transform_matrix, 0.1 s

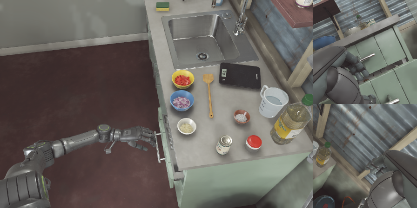R 733 35 884, 0 0 -100, 100 0 0, 114, tips 18 -13 147, 25 124 148, 5 125 149, -15 125 145, -33 123 122. L 493 541 131, 59 -40 -70, -70 17 -69, 44, tips 18 -25 148, 25 -87 149, 5 -86 149, -15 -87 145, -33 -90 130. Camera 340 -41 1300, 20 57 -80, 93 -36 -3
right matrix: 0.000 1.000 -0.003 0.733 1.000 0.000 -0.002 0.035 -0.002 -0.003 -1.000 0.884; gripper: 0.114; thumb: 0.018 -0.013 0.147; index: 0.025 0.124 0.148; middle: 0.005 0.125 0.149; ring: -0.015 0.125 0.145; little: -0.033 0.123 0.122
left matrix: -0.395 -0.704 0.591 0.493 -0.902 0.173 -0.397 0.541 0.177 -0.689 -0.703 0.131; gripper: 0.044; thumb: 0.018 -0.025 0.148; index: 0.025 -0.087 0.149; middle: 0.005 -0.086 0.149; ring: -0.015 -0.087 0.145; little: -0.033 -0.090 0.130

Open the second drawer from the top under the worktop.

right matrix: -0.001 1.000 -0.002 0.733 1.000 0.001 -0.001 0.035 -0.001 -0.002 -1.000 0.884
left matrix: -0.387 -0.674 0.629 0.501 -0.908 0.162 -0.386 0.535 0.158 -0.721 -0.675 0.081; gripper: 0.043; ring: -0.015 -0.088 0.145
